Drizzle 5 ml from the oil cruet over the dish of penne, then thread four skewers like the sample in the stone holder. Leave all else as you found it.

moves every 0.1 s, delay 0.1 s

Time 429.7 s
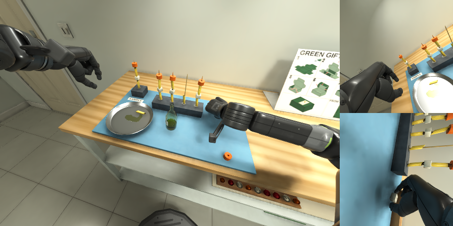C544 R562594349556571544438500578016t515525625i515568626m507544574r490540566l479539559e624563283 L445545334501594534486534407010t515471625i515436626m506456574r490460566l478461559e381514242 E492535

Rt500506500i500493500
Rt500505500i501492500
Rt501503499i501494498
Rt501503499m500500498r500500498l500500498
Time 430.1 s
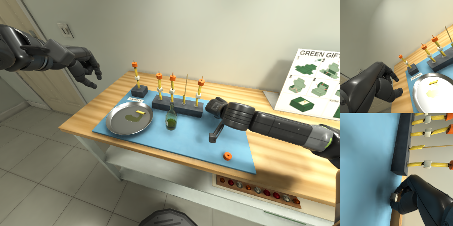C544 R562594349556571544438500578007t515530625i515561627m507544574r490540566l479539559e624563283 L445545334501594534486534407010t515471625i515436626m506456574r490460566l478461559e381514242 E492535

R500496499m500500497r500500497
R500490499m500500497l500500497
R500484499t500504499m500500497r500501498e500491502
R500481499
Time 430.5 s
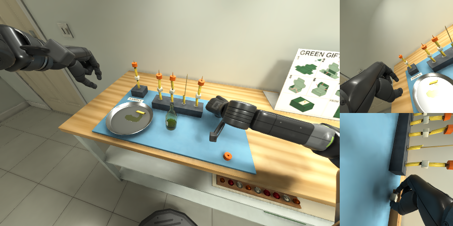C544 R562592349556571544438500578008t515529625i516560625m507544571r490540563l478539557e624563283 L445545334501594534486534407010t515471625i515436626m506456574r490460566l478461559e381514242 E492535

R500484499
hold
hold
hold
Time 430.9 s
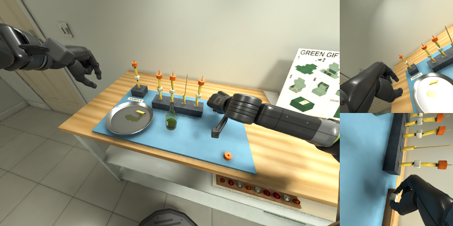C544 R562587349556571544438500578008t515529625i516560625m507544570r490541562l478539556e624560283 L445545334501594534486534407010t515471625i515436626m506456574r490460566l478461559e381514242 E492535

R496488497500499500500
R491476494500497500500
R485464490500495500500
R481458488500493500500
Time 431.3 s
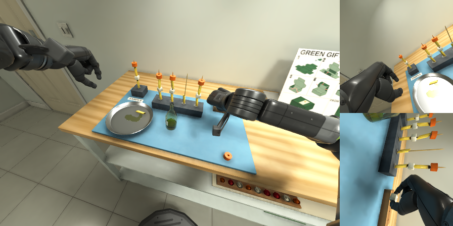C544 R560581348554571545436500577008t515529625i516560625m507544570r490541562l478539556e623558284 L445545334501594534486534407010t515471625i515436626m506456574r490460566l478461559e381514242 E492535

R480452488500492500500
R479450488500492499500
R479449488500492499500e485475515
R477451490499491500500e482474515
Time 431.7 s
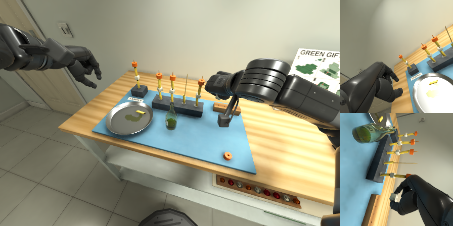C544 R551561343549570551427501569008t515529625i516560625m507544570r490541562l478539556e619552290 L445545334501594534486534407010t515471625i515436626m506456574r490460566l478461559e381514242 E492535

R472454497499490500500e479475517
R467461507500488500500
R462471518500487499500i500497500
R460481526500487499500
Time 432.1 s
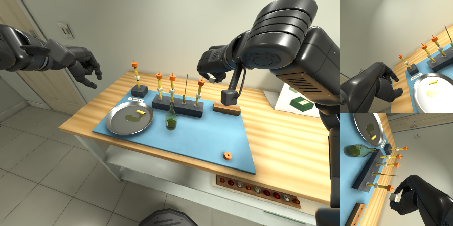C544 R538544344541571558417501556008t515529625i516560625m507544570r490541562l478539556e610542297 L445545334501594534487534407010t515471625i515436626m506456574r490460566l478461559e381514242 E492535

R461488529500487500500
R466493528500489500500t500505499
R477502520500492500500
R487510511501495500500
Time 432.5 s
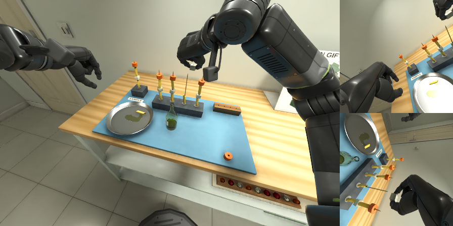C544 R522540356532571563409503542007t515530625i515561626m507544569r490541562l478539556e598539304 L445545334501594534487534407010t515471625i515436626m506456574r490460566l478461559e381514242 E492535

R496509504
hold
hold
hold
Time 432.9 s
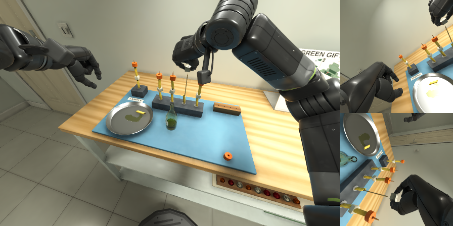C544 R520543358530570564408503539007t515530624i515561626m507544569r490541562l478539556e596541306 L445545333501594534487534407010t515471625i515436626m506456574r490460566l478461559e381514242 E492535

hold
hold
hold
R501499499
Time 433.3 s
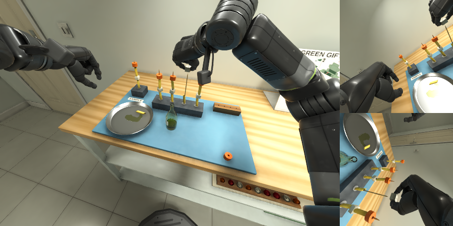C544 R520543358530570565408503539007t515530624i515561626m507544569r490541562l478539556e596542306 L445545333501594534487534407010t515471625i515436626m506456574r490460566l478461559e381514242 E492535

hold
R501499499
hold
hold
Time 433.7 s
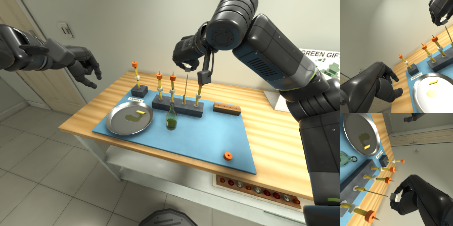C544 R520543358530570564408503539007t515530624i515561626m507544569r490541562l478539556e596542306 L445545333501594534487534407010t515471625i515436626m506456574r490460566l478461559e381514242 E492535

R501503499500500502500
R502506499500500503500
R502508500500500503500
R502509500
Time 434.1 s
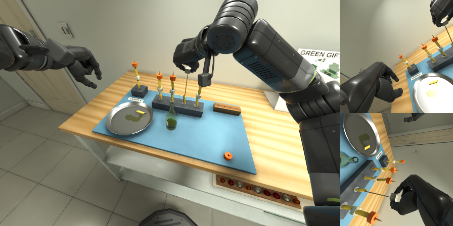C544 R521545358528571564408500539007t515530624i515561626m507544569r490541562l478539556e597543305 L445545333501594534487534407010t515471625i515436626m506456574r490460566l478461559e381514242 E492535

R501515499
R500520499
R500522499
R501519499
